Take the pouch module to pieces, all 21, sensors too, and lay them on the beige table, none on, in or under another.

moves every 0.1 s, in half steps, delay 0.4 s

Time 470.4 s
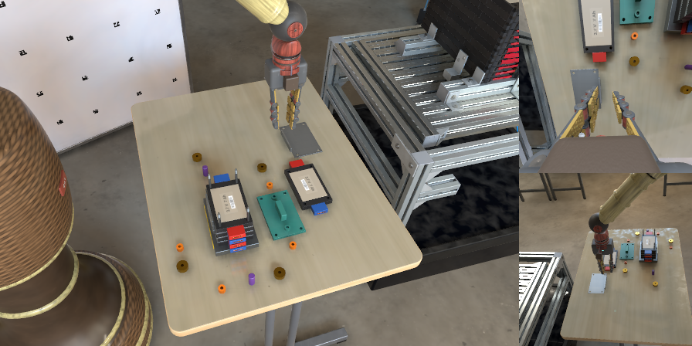C548 R516682459501600501404501471038e437545432

R438468414498502502533
R438484410
R436496408
R438500412500502502500
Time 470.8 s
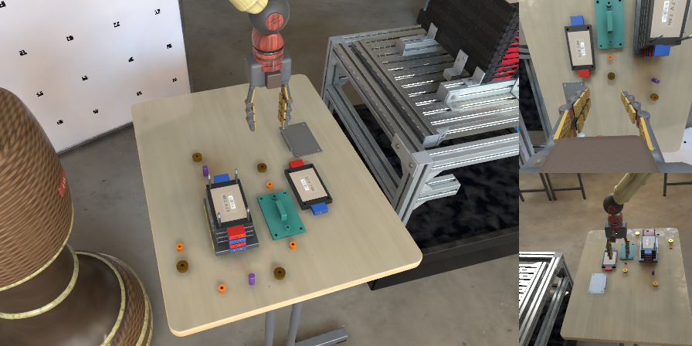C548 R504671442501600501404501473074e428529423

R441502418
R448502427498502502500
R460502442
R471502459
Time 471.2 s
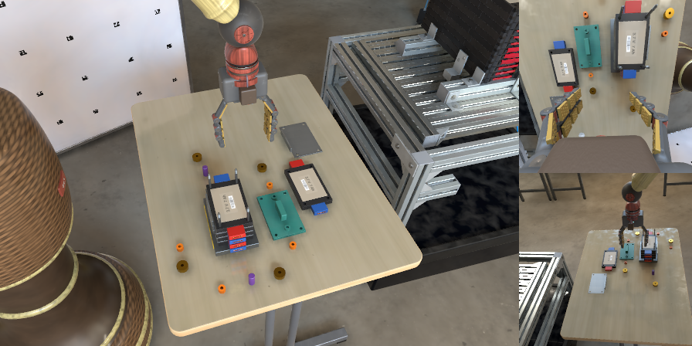C548 R491669423501600501403501474098e420521413

R484500478
hold
hold
hold
